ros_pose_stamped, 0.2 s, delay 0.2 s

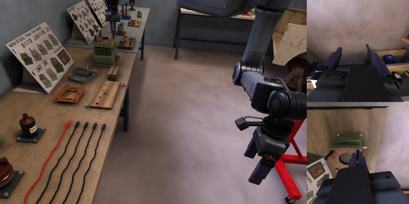R -52 -738 203, 0 0 -100, -78 63 0, 8. L 361 442 193, 13 -4 -99, 87 48 9, 94. Base. Camera 881 488 673, -63 -54 -57, -69 72 8
right_pose: {position: {x: -0.0515, y: -0.7378, z: 0.2032}, orientation: {x: 0.431, y: -0.903, z: 0.000, w: 0.001}}
right_gripper: {position: 0.0082}
left_pose: {position: {x: 0.3611, y: 0.4416, z: 0.1930}, orientation: {x: 0.510, y: 0.857, z: 0.016, w: 0.064}}
left_gripper: {position: 0.0940}
base: {forward: 0.0000, left: 0.0000, turn_left: 0.000}

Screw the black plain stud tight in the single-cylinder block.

right_pose: {position: {x: -0.0514, y: -0.7392, z: 0.2034}, orientation: {x: 0.387, y: -0.922, z: 0.000, w: 0.001}}
right_gripper: {position: 0.0232}
left_pose: {position: {x: 0.3612, y: 0.4410, z: 0.1927}, orientation: {x: 0.510, y: 0.857, z: 0.016, w: 0.064}}
base: {forward: -0.0001, left: -0.0001, turn_left: 0.000}
